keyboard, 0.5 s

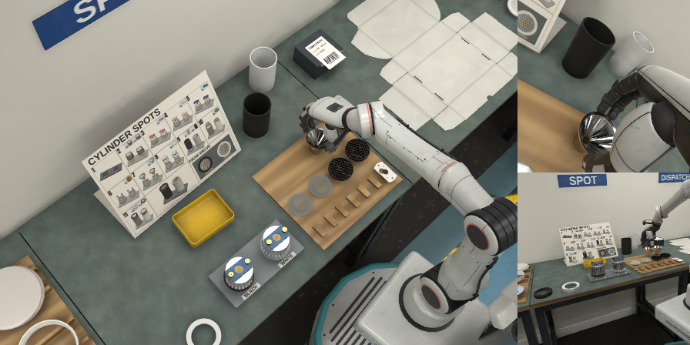R 244 1494 871, 0 100 0, -59 0 80, 70, tips 22 20 176, 33 112 178, 9 112 178, -14 58 84, -30 58 76. Base. Camera 1566, 4 89 45, 100 -4 0

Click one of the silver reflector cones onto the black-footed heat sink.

> a27 r35 s48 q5 x15 ring -1 2 -4 little -1 1 -4
